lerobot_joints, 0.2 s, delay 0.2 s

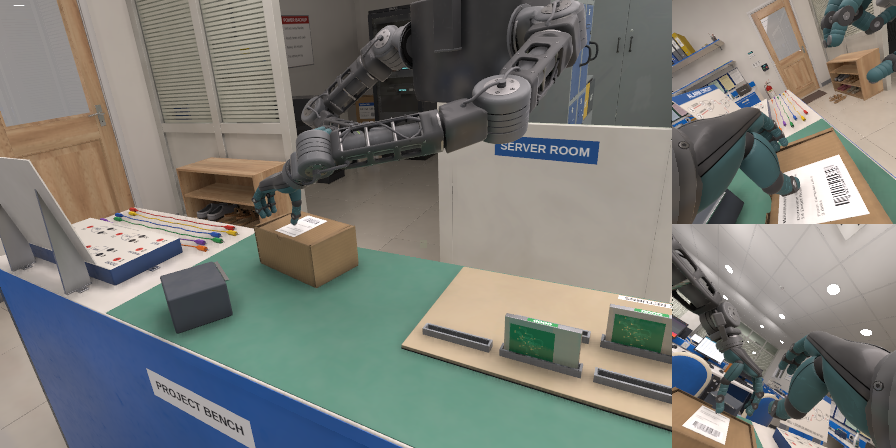R joints 32 51 -79 133 -57 -78 95, 472 -119 221, 87 4 -50, 50 -1 87, 50, tips 15 14 124, 24 79 126, 6 79 125, -10 40 66. L joints 67 13 -77 58 111 -47 -49, 607 -89 129, -8 -30 -95, -25 93 -27, 51, tips 15 -14 125, 21 -79 126, 4 -80 126, -13 -80 121. Torso joints 382. Base. Camera 1102 745 465, -57 -74 -36, -76 64 -10
{"right_j1.pos": 32.4, "right_j2.pos": 50.9, "right_j3.pos": -79.4, "right_j4.pos": 132.7, "right_j5.pos": -57.5, "right_j6.pos": -78.1, "right_j7.pos": 95.4, "right_grip.pos": 52, "right_thumb_x.pos": 14.7, "right_thumb_y.pos": 13.9, "right_thumb_z.pos": 124.3, "right_index_x.pos": 23.7, "right_index_y.pos": 79.1, "right_index_z.pos": 125.5, "right_middle_x.pos": 6.1, "right_middle_y.pos": 79.5, "right_middle_z.pos": 124.9, "right_ring_x.pos": -9.9, "right_ring_y.pos": 40.1, "right_ring_z.pos": 66.1, "left_j1.pos": 66.9, "left_j2.pos": 12.9, "left_j3.pos": -77.5, "left_j4.pos": 58.3, "left_j5.pos": 111.0, "left_j6.pos": -47.4, "left_j7.pos": -48.5, "left_grip.pos": 53, "left_thumb_x.pos": 15.0, "left_thumb_y.pos": -13.9, "left_thumb_z.pos": 124.6, "left_index_x.pos": 21.1, "left_index_y.pos": -79.1, "left_index_z.pos": 125.5, "left_middle_x.pos": 3.9, "left_middle_y.pos": -80.0, "left_middle_z.pos": 125.7, "left_ring_x.pos": -13.0, "left_ring_y.pos": -80.3, "left_ring_z.pos": 121.5, "t1.pos": 382.1, "forward.pos": 0.0, "left.pos": 0.0, "turn_left.pos": 0.0}

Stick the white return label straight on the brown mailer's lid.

{"right_j1.pos": 32.4, "right_j2.pos": 50.8, "right_j3.pos": -79.5, "right_j4.pos": 132.7, "right_j5.pos": -57.6, "right_j6.pos": -78.2, "right_j7.pos": 95.4, "right_grip.pos": 52, "right_thumb_x.pos": 14.8, "right_thumb_y.pos": 13.9, "right_thumb_z.pos": 124.3, "right_index_x.pos": 23.7, "right_index_y.pos": 79.3, "right_index_z.pos": 125.1, "right_middle_x.pos": 6.1, "right_middle_y.pos": 79.6, "right_middle_z.pos": 124.8, "right_ring_x.pos": -10.0, "right_ring_y.pos": 40.9, "right_ring_z.pos": 65.8, "left_j1.pos": 65.8, "left_j2.pos": 16.0, "left_j3.pos": -78.6, "left_j4.pos": 65.0, "left_j5.pos": 108.8, "left_j6.pos": -45.0, "left_j7.pos": -44.6, "left_grip.pos": 53, "left_thumb_x.pos": 15.1, "left_thumb_y.pos": -13.8, "left_thumb_z.pos": 124.7, "left_index_x.pos": 21.1, "left_index_y.pos": -79.2, "left_index_z.pos": 125.5, "left_middle_x.pos": 3.9, "left_middle_y.pos": -79.9, "left_middle_z.pos": 125.7, "left_ring_x.pos": -13.1, "left_ring_y.pos": -80.1, "left_ring_z.pos": 121.4, "t1.pos": 382.0, "forward.pos": 0.1, "left.pos": -0.1, "turn_left.pos": 0.0}
